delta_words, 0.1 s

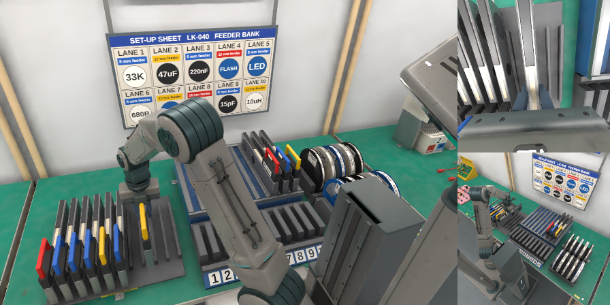R -245 729 684, 0 100 0, 96 0 29, 22. Base. Camera 827, 2 58 81, 100 -3 0

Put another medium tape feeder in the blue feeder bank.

R right 26 up 45 away 21 tipaway 0 close 22 B500500500
